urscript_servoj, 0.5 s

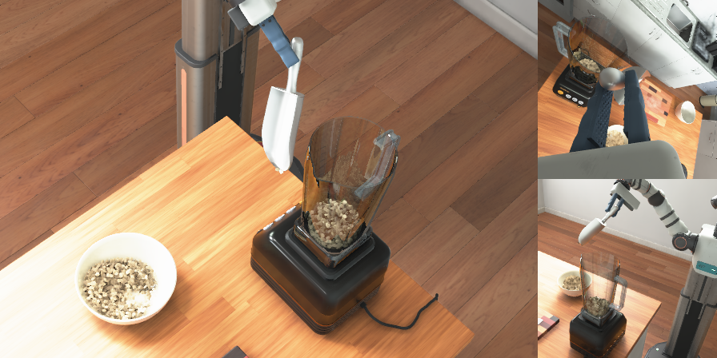R joints 5 136 58 -29 67 -76, 457 -411 636, 81 2 -58, 47 -61 63, 21. Torso joints 899. Camera 1046 -1168 1661, -36 45 -82, 71 70 8
servoj([0.0945, 2.3669, 1.0196, -0.5076, 1.1720, -1.3299])
rq_move(200)
set_torso([0.899])

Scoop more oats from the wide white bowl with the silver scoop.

servoj([0.0106, 2.2885, 1.0227, -0.7717, 1.1874, -1.2262])
rq_move(255)
